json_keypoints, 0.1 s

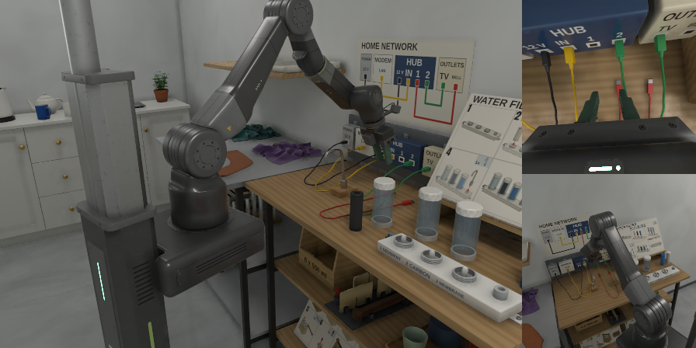R 713 -145 924, 34 -12 -93, -33 -95 0, 34. Base. Camera -503 -806 1344, 66 68 -33, 71 -71 -3
{"arm": {"points": [671.9, -130.7, 1036.1, 722.0, -119.9, 924.3, 704.4, -170.7, 924.5]}, "base": [0.0, 0.0, 0.000]}

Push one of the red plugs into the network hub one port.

{"arm": {"points": [672.9, -130.5, 1035.4, 723.4, -119.5, 923.8, 705.6, -170.7, 923.9]}}
